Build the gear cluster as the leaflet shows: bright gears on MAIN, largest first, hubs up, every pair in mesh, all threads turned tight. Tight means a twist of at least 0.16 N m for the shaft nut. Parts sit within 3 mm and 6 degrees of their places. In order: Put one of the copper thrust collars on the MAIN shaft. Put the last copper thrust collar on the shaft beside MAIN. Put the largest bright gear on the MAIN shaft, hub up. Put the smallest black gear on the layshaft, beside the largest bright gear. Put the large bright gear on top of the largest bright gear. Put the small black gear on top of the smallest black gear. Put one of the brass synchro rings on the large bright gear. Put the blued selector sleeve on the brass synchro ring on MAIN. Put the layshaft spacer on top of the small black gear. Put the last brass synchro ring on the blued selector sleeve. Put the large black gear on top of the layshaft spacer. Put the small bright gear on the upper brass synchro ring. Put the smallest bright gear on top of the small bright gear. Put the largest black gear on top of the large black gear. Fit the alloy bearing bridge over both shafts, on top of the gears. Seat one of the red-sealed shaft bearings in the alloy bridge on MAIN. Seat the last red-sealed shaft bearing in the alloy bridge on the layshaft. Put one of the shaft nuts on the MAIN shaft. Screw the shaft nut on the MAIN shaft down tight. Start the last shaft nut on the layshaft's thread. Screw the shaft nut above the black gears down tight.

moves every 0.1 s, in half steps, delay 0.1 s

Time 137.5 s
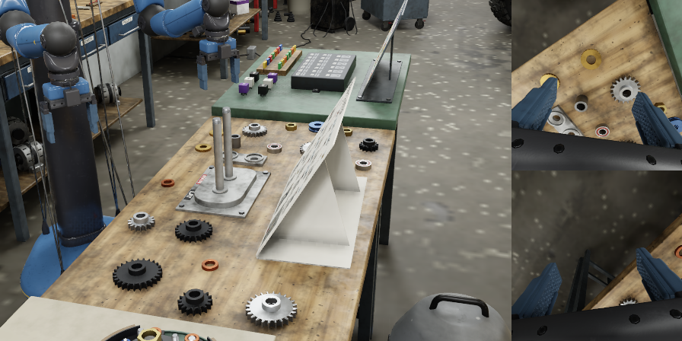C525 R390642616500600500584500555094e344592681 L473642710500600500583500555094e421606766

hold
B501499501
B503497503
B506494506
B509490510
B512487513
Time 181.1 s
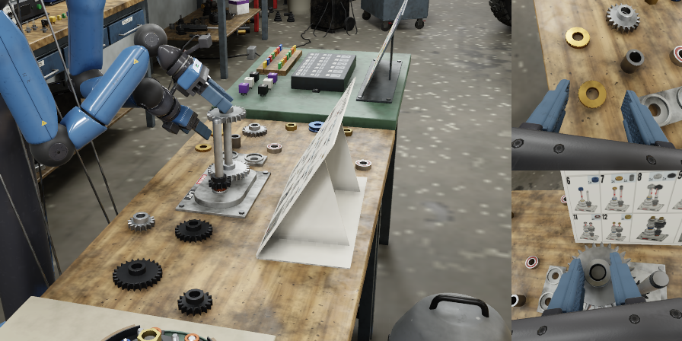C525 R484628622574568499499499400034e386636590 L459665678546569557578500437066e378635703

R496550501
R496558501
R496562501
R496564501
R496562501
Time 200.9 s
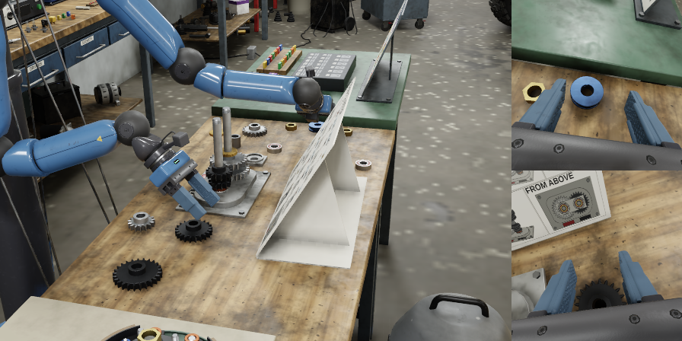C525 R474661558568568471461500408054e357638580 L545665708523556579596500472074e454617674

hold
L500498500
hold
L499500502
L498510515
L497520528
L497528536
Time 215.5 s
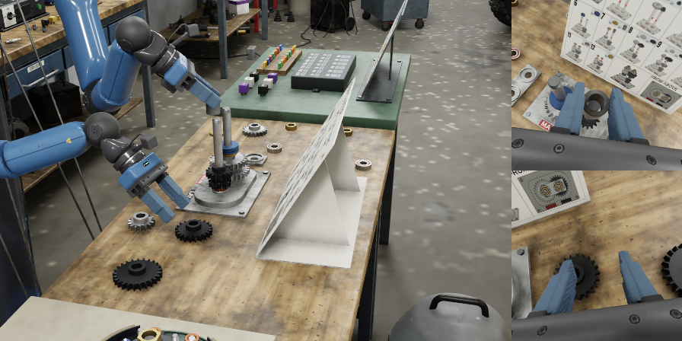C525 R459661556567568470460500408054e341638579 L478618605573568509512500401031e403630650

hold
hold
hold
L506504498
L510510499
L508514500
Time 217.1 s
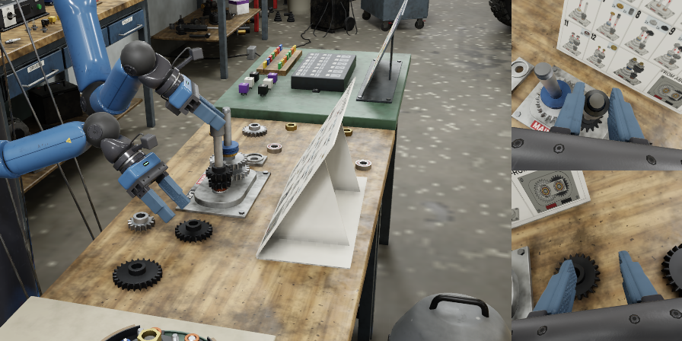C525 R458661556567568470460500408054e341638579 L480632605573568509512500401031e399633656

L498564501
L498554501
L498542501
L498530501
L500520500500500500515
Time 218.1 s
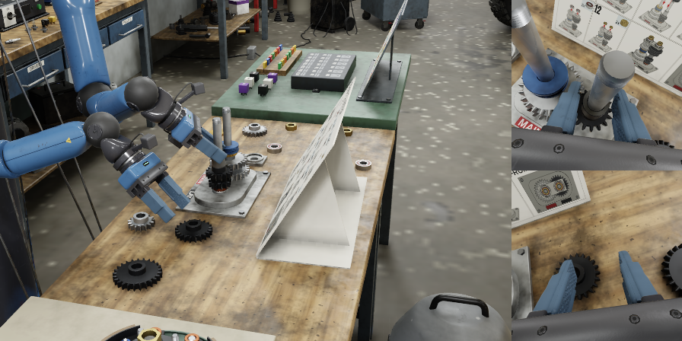C525 R458661556567568470460500408054e341638579 L480650605573568509512500401046e395636663

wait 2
R501500502
R504498515
R510498528 L498496499
R513500540 L483484499498498501500
R515500546 L466466497494498502520
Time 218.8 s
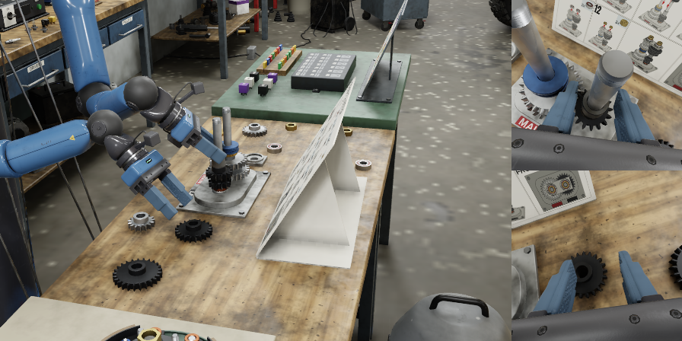C525 R460661560567568470460500408054e342638579 L479650604573568509512500401046e395636663

R512498540 L445444495479492500500
R508500529 L433426498460480499500
R502500516 L445422512436468502500
L468432528417458507500
L496454543408448514500
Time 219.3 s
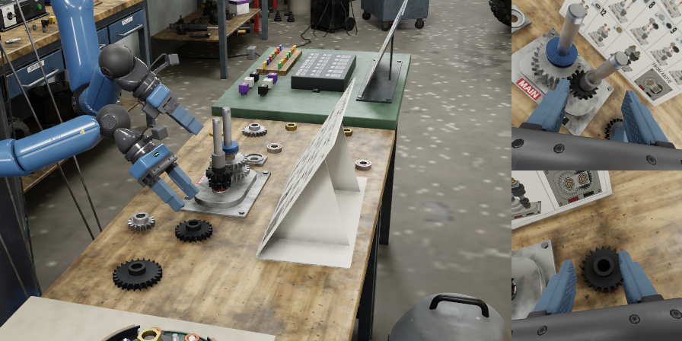C525 R462661568567568470460500408054e345638578 L465633605572569495530463412066e391637665

L515474554408444520500
L528488561412442525500
L531496564415438529500
L530502568420434531500
L529508571423434535500
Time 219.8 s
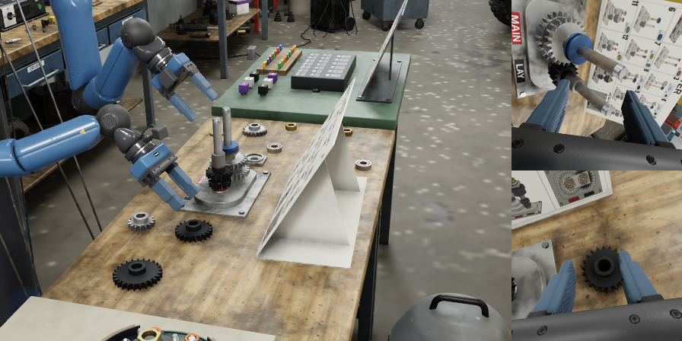C525 R462661568567568470460500408054e345638578 L470628621565571473572431493066e387638677

L525512572424434539500
L521514575424432540500
L518516576429430541500
L514518577429430543500
L510520578432428545500
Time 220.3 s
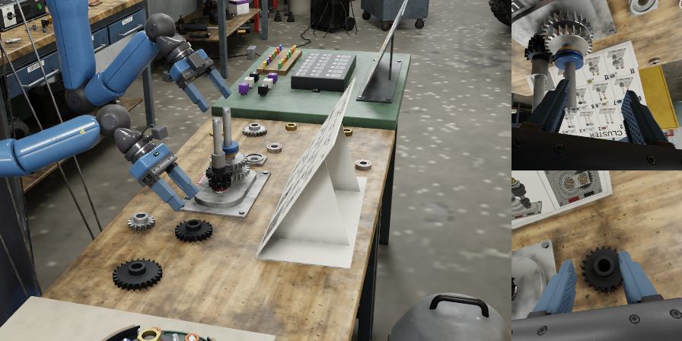C525 R462661568567568470460500408054e345638578 L476631642559571462565486575066e381639682

L506522579432428546500
L500526579434428546500
L498528580435428548500
L494528581435426550500
L493530583437426549500
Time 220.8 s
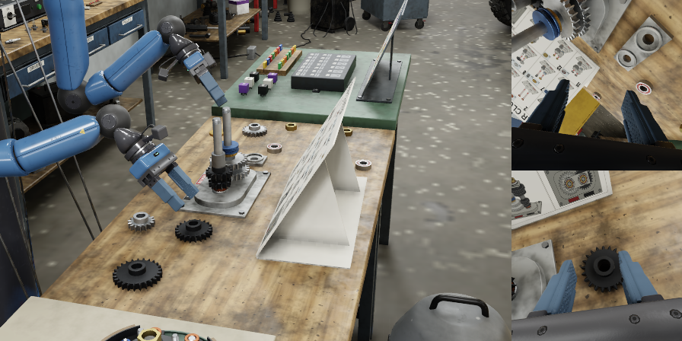C525 R462661568567568470460500408054e345638578 L477638664556570456495556582066e376639681

L490534582438428551500
L486538581438428551500
L484540582440426553500
L482544582440426553500
L481548585440428553500
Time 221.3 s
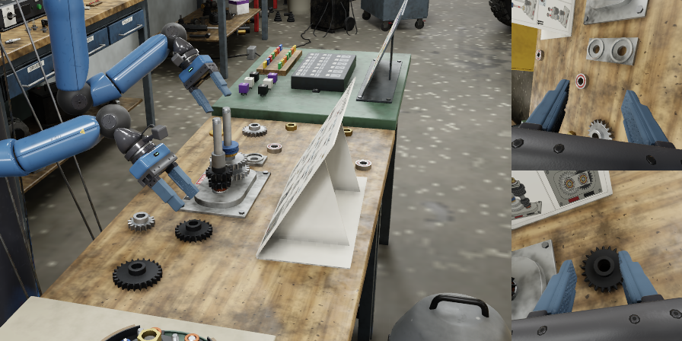C525 R462661568567568470460500408054e345638578 L473648687554569452426566511066e377639679

L480552583441430554500
L479554579445434553500
L481554572450440550500
L484544554461454538500
L490530536474470526500
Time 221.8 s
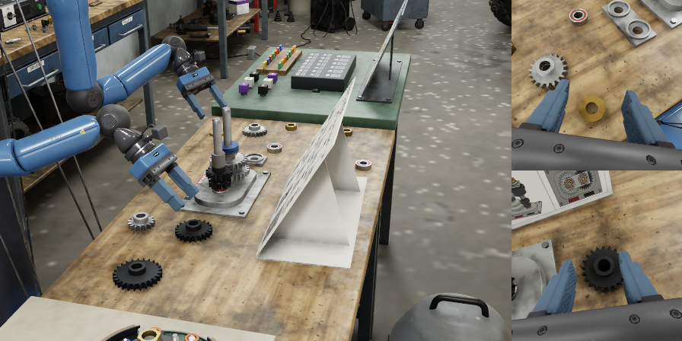C525 R462661568567568470460500408054e345638578 L468662708551568448422512438066e382639682

L495516518487486514500
hold
hold
hold
hold
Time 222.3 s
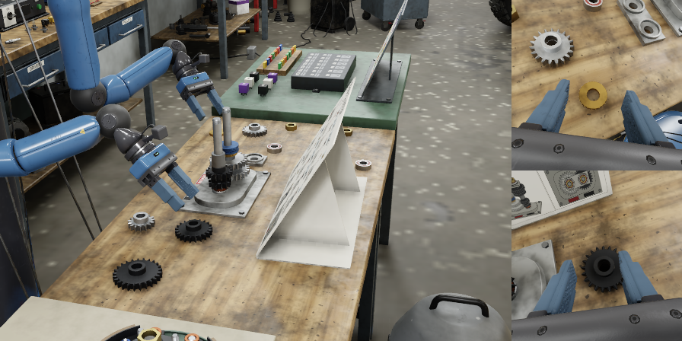C525 R462661568567568470460500408054e345638578 L467665711550568447428499431066e384639684

hold
R499500498 L498498499
hold
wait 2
L509510493
L515524487
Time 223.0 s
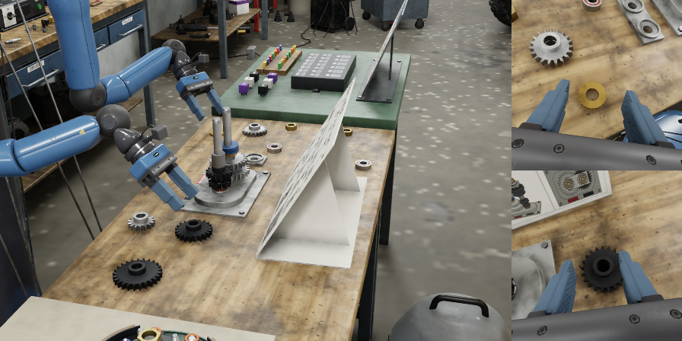C525 R462661567567568470460500408054e345638578 L467665711551568447428500431066e384639684

L516532485
L516534485
L511530488
L505524495
L501520498
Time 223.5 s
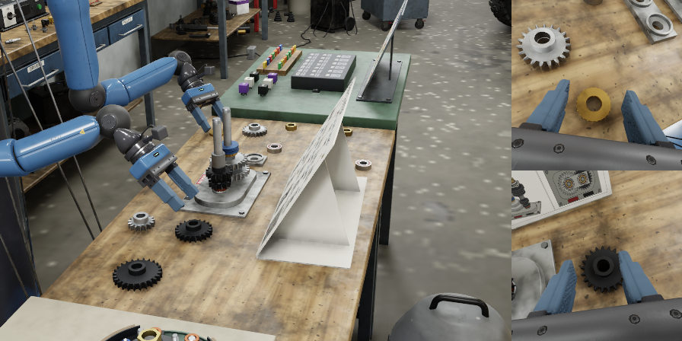C525 R462661567567568470460500408054e345638578 L471674707550568447428500431066e384639684

L502514499500498500460
L500508500500500500460
L500502500500500500460
hold
hold
